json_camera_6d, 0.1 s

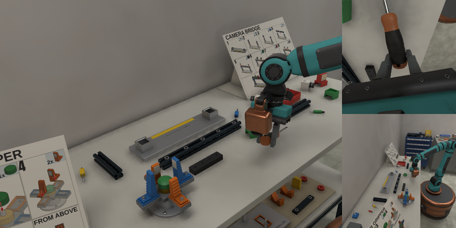R 294 83 966, -2 94 34, 78 23 -58, 33. Camera 620, -9 -88 -47
{"arm": {"position": [0.294, 0.083, 0.966], "rotation": [0.619, -0.252, 0.744, 0.785, 0.228, -0.577], "gripper": 0.033}}

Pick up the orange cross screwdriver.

{"arm": {"position": [0.296, 0.028, 0.945], "rotation": [0.584, 0.043, 0.811, 0.784, 0.227, -0.577], "gripper": 0.028}}
